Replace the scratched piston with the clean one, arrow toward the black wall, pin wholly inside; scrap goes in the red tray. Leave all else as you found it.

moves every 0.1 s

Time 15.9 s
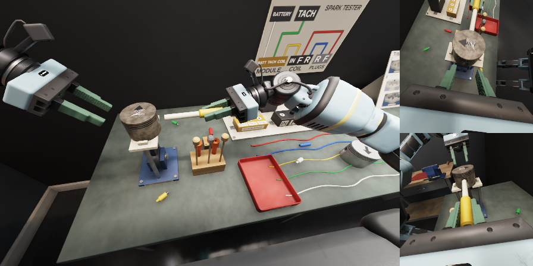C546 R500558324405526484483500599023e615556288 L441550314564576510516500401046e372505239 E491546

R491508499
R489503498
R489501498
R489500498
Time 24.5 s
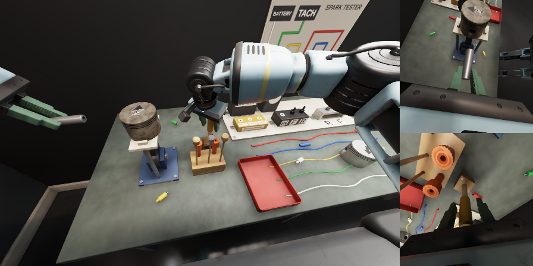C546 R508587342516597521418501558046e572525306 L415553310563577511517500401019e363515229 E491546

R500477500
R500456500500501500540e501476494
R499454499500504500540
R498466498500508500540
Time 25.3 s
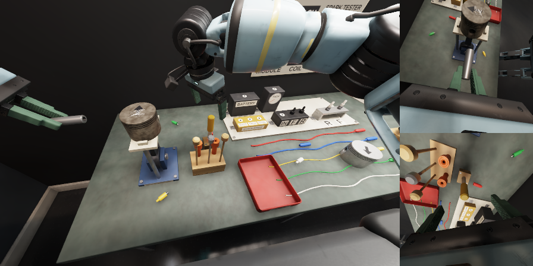C546 R506565341520597516439500579110e567515303 L415553310563577511517500401019e363515229 E491546

R495490496500519500500
R495490496500518500500
R494490496500518500500
R493490496500519500500
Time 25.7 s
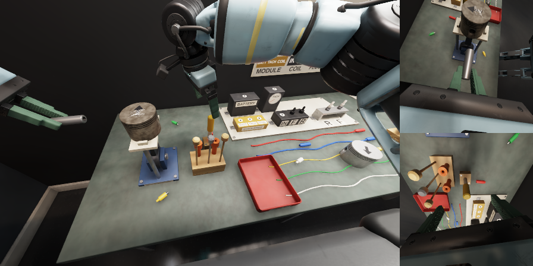C546 R503560339524597509464500593110e562513303 L415553310563577511517500401019e363515229 E491546

R493490496500519500500
R493491496500518500500e488488494
R493491496500518500500e487484492
R493490496501518500500
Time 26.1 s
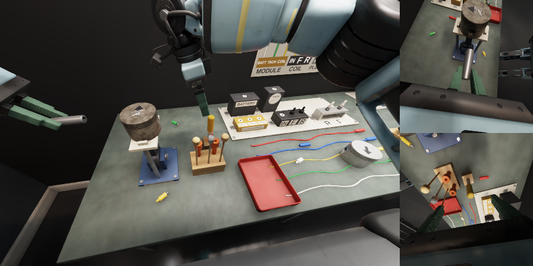C546 R500556337525597502492500600110e556509301 L415553310563577511517500401019e363515229 E491546

R493491496500518500500
R493492496500518500500
R492492496500518500500
R492491495500518500500
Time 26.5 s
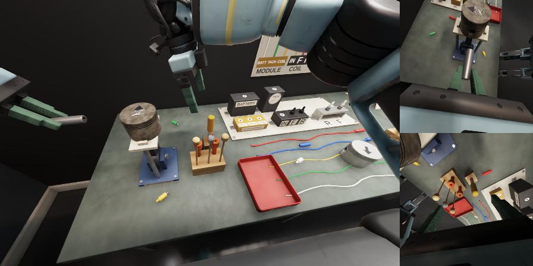C546 R497553335524597495520500598110e551507300 L415553310563577511517500401019e363515229 E491546

R491491495500518500500
R491492496500519500500
R491493496501518500500
R491493496501518500500
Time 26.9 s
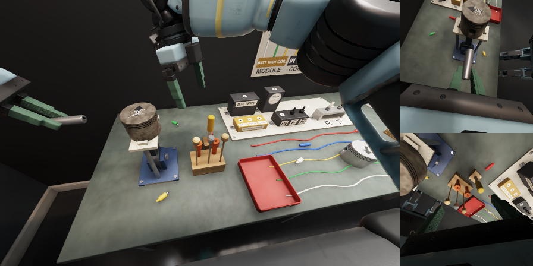C546 R493549333522597489547500589110e546507298 L415553310563577511517500401019e363515229 E491546

R490492495500518500500
R490493496500518500500
R490494496500518500500
R490494496500519500500
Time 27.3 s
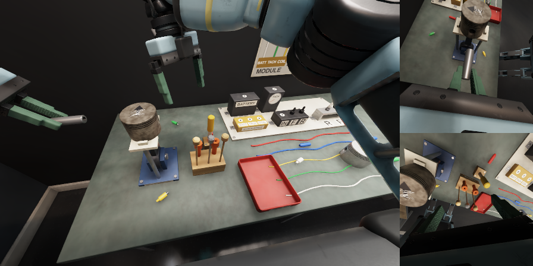C546 R488546331518597483570500572110e541507297 L415553310563577511517500401019e363515229 E491546

R489494495500519500500
R489494495500518500500
R489495495500518500500
R489495495500518500500
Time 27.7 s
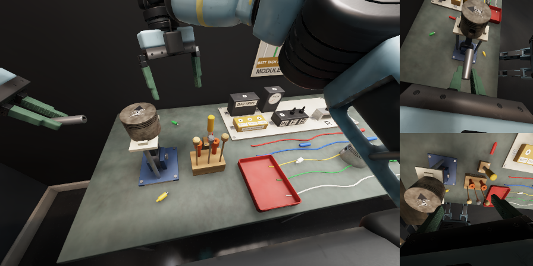C546 R484544329512597479587500549110e538506296 L415553310563577511517500401019e363515229 E491546

R489496495501518500500
R488496495501518500500
R488497495500518500500
R488498495500519500500
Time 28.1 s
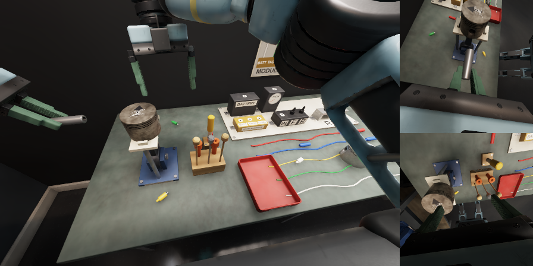C546 R478542327506597477597500523110e536506295 L415553310563577511517500401019e363515229 E491546

R489498495500519500500e498496497
R489498495500518500500e498495496
R488498495500518500500
R488499494500518500500
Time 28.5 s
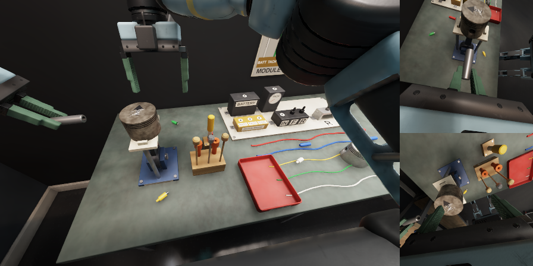C546 R473541325499597476600500494110e535504293 L415553310563577511517500401019e363515229 E491546

R488500494500518500500
R489500495500518500500
R489500494500519500500
R489501494500519500500
